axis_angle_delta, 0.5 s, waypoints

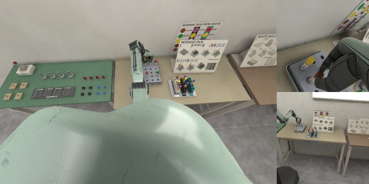R 736 260 111, -1 -1 -100, 85 -53 -1, 8, tips 19 37 149, 21 75 150, 8 52 89, -13 48 79. Base. Camera 86 27 853, 39 19 -90, 44 -90 0

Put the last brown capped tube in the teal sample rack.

position: 0.0 0.0 -0.4; rotation: 0.43 -0.90 -0.01 0.2; gripper: 0.0; thumb: 0.0 0.5 -0.1; index: 0.0 -0.5 -0.1; middle: 0.0 0.0 -0.3; ring: 0.0 0.0 -0.2
base: 0.0 0.0 0.0
